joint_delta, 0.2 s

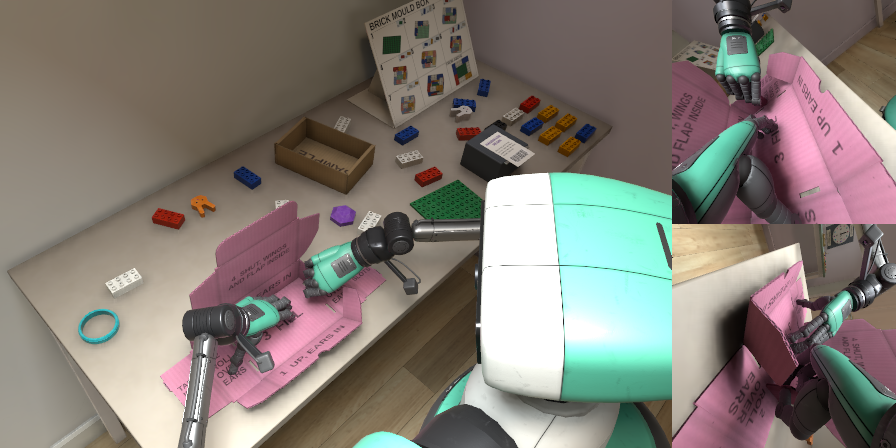R joints 42 55 -56 112 62 -36 -56, 506 -115 24, 61 0 -79, 0 100 1, 0, tips 16 38 105, 19 52 108, 7 45 62, -10 42 56, -22 42 51. L joints 45 33 -49 96 70 -67 -43, 478 45 3, 8 0 -100, -13 99 -1, 96, tips 14 29 113, 21 -122 114, 4 -124 113, -13 -122 111, -28 -117 92. Torso joints 243. Base. Camera 8 378 945, 46 -51 -73, -70 -71 5

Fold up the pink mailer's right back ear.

R499494495489502499495500t504518489i504483487m500499500r500500500l500500500 L501493490481490498498500t501492504i500505503m500503503r500500500l500499499 T499 B500500500
